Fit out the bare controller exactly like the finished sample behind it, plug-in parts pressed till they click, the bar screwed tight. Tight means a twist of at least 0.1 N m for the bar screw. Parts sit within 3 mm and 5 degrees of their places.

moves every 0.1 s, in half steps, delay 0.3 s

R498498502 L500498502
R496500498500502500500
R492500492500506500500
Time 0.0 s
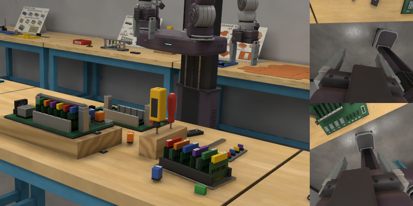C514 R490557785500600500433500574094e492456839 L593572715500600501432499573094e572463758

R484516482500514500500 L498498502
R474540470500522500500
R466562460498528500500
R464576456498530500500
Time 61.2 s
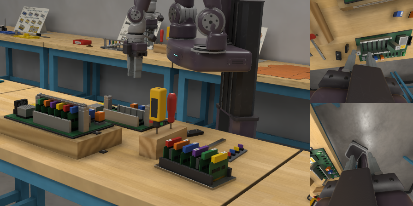C514 R495573843500600499559501581040e518464803 L486584686500600501445499584034e517464686

L552480396496536498500
L566482402496536498500
L578486410496538498500
L590494424496538498500
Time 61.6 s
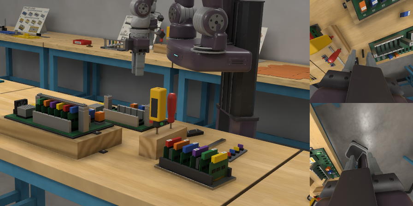C514 R495573843500600499559501581040e518464803 L490578665499600501465499594034e525460675

L598498434496536498500
L606502446496534498500
L612506457498534498500
L618510467498532496500
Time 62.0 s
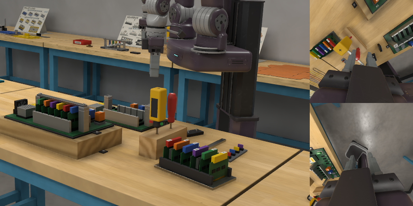C514 R495573843500600499559500581040e518464803 L508574644499600501496499600034e535458668

L620514475498532496500
L622520483498530496500
L622524489496528496500
L622530495498526494500
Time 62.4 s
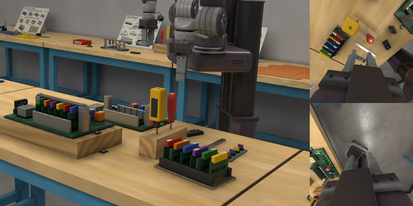C514 R495573843500600499559500581040e518464803 L528575635498600501518500598034e545457665

L622536499498524494500
L616548503500522496500
L604564508500520496500
L570592506500512496500
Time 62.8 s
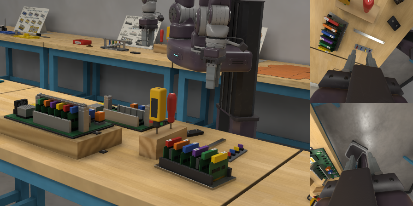C514 R495573843500600499559500581040e518464803 L554580633498600500539501592034e555459660

L536614504500506494500
Re500498500 L512614502e536602432
L500604502
L496576502
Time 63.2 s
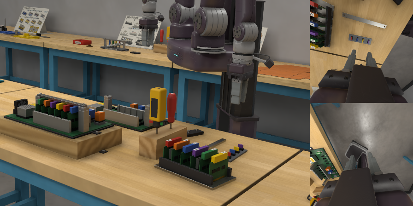C514 R495573843500600499559501581040e518464803 L576592634498600500553501585034e571470648

L496548500
L498524502498500500500
hold
hold
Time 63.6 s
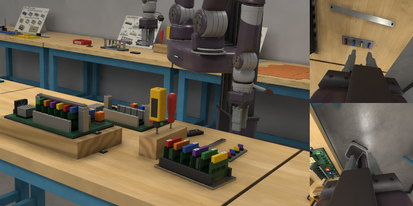C514 R495573842500600500559500581040e518464803 L579615634500600501554499584034e577489635

hold
hold
hold
hold
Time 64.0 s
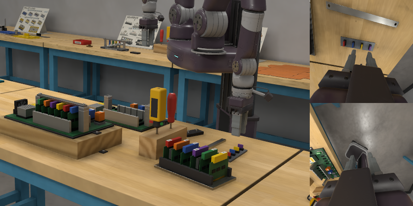C514 R495573842500600500559500581040e518464803 L579620634500600500554500584034e578492634

L498500500
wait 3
L498506500500500500488
L498516502
L498528502
L498538500
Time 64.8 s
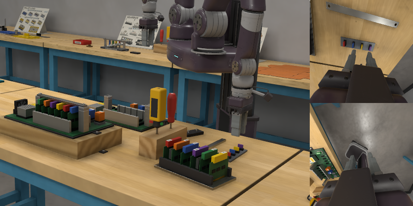C514 R495573842500600500559500581040e518464803 L579620634500600500554500584033e578493634

L498544500
L498542500
L498532500
L500520500
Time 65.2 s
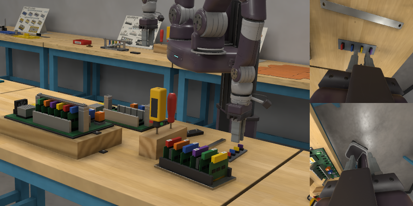C514 R495573843500600499559500581040e518464803 L578626634500600500554500584022e579499631

L500508500
hold
hold
L498500502500500500478
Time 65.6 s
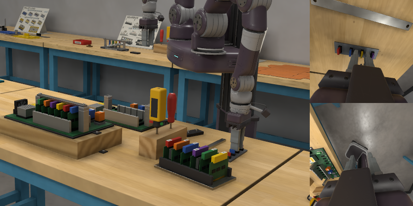C514 R495573842500600500559500581040e518464803 L578634634500600500554500584022e580506628

hold
hold
hold
hold
hold
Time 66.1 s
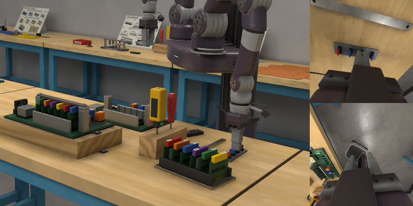C514 R495573842500600500559500581040e518464803 L578634635500600500554500584004e580507628

L500482500
L500462500
L498434500
L498410500
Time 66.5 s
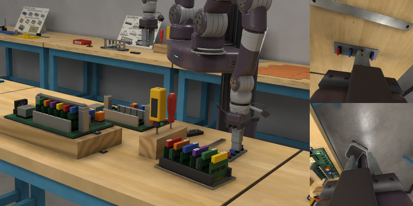C514 R495573842500600500559500581040e518464803 L578633635500600500554500584004e580507628

L498390502
Re500500500 L496378502e470382558
L488378500502498500500e458388568
L472382498502496500500
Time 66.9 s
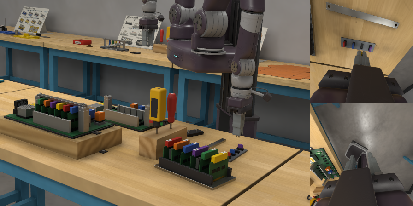C514 R495573842500600500559500581040e518464803 L578617634500600499554501584004e578493634

L440400498502490502500
L412418498502484502500
L394436498500480502500
L386450501500480504500
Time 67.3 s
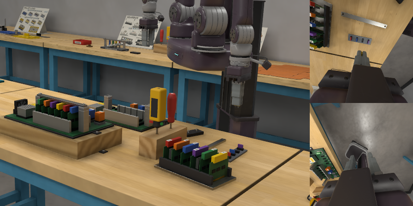C514 R495573843500600500559500581040e517464804 L574591634501600499552500586004e568469649

L380460505502478504500
L378468511502476506500
L378476517502474506500
L380480521502472506500
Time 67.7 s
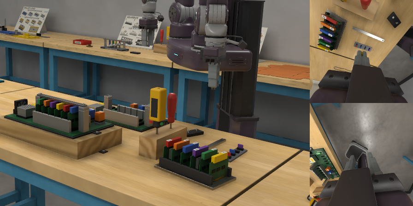C514 R495573843500600500559500581040e517464804 L552578634502600499539500592004e553458663

L382486529502472504500
L384490535502472504500
L386494545502470506500
L390498554502468506500
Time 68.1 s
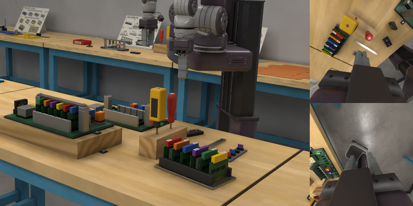C514 R495573843500600500559500581040e518464804 L529574637502600499522501597004e544456668

L396504562502468504500
L404508570504466504500
L414512580504466504500
L422516588502468504500
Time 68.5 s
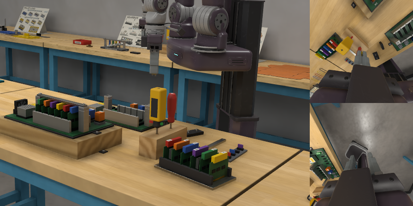C514 R495573843500600500559500581040e518464804 L502572647501600498497502600004e535457671

L432520596502468502500
L442524600504468502500
L454530606504468504500
L464532608504470504500
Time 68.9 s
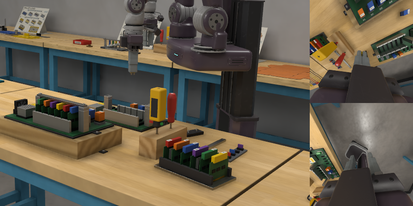C514 R495573843500600500559500581040e518464804 L486575662501600498476502597004e523460676

L472536610504470502500
L479540614504472502500
L487542614502474502500
L495546614502474502500
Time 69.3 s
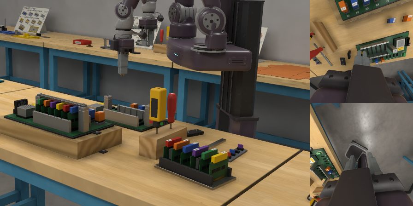C514 R495573843500600500559500581040e518464804 L474582687500600498451502587004e513465686

L501550612504476502500
L504556610504476502500
L510562606504478500500
L512568602504480500500
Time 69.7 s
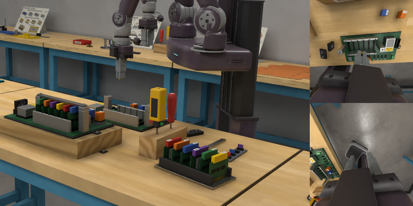C514 R494573843500600500559500581040e518464804 L471592711500600497435502576004e506473700

L514576596504482502500
L514584588504484502500
L514590568502488500500
L512588546502492500500
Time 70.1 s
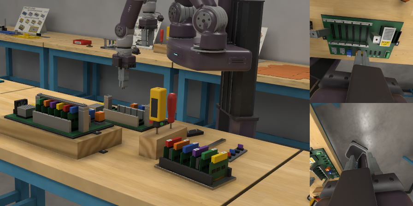C514 R495573843500600500559500581040e518464803 L472606734500600498424502565004e501485716

L508568524504494502500
L504544510
L502522502
hold
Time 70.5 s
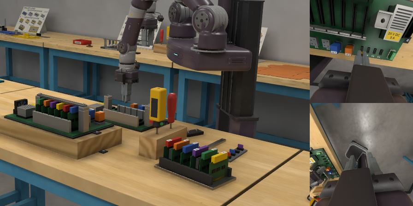C514 R495573843500600500559500581040e518464803 L475623746501600498419502559004e499503729

L502500498
hold
hold
hold
L502498498
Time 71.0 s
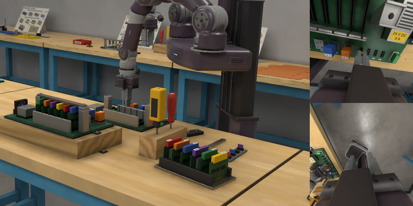C514 R495573843500600499559500581040e518464803 L475629747500600499419500558004e498508730

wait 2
L502506498
L502512498
L500514498
L500510498500500500500
L502510498
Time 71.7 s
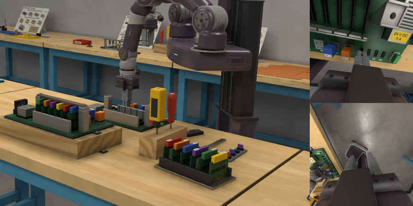C514 R495573843500600499559500581040e518464803 L475630747500600499419501558004e498508730

L502512498
L502514498
L502518498
L502522498
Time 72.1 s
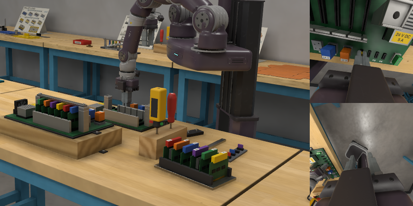C514 R495573843500600499559500581040e518464803 L475632747500600499419500558004e497510731

L502524498
L502524498
hold
L502516498
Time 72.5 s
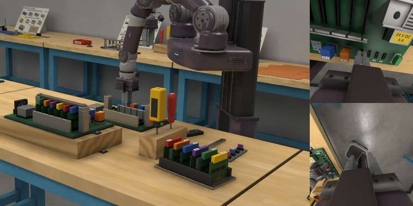C514 R495573843500600499559500581040e517464804 L475632747500600499419500558004e497511731

hold
hold
L502508498
L504500498
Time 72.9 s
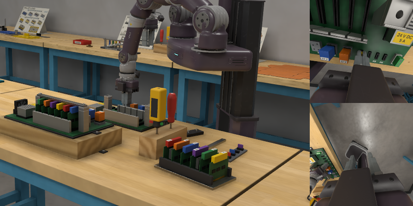C514 R495573843500600499559500581040e517464804 L475633747500600499419500558004e497512731

L504498500
hold
hold
hold
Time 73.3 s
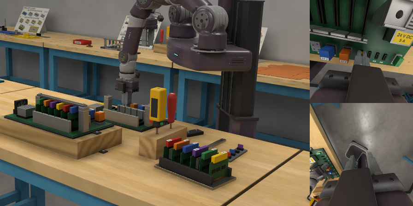C514 R494573843500600499559500581040e518464804 L475633747500600499419501558004e497511731

L504498500500500500514
hold
hold
hold
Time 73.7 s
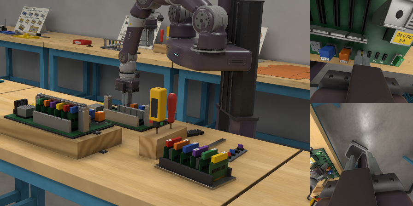C514 R494573843500600500559500581040e518464803 L475633747500600499419500558004e498511731

hold
hold
L500484498
L500464498
L502436492500502500500
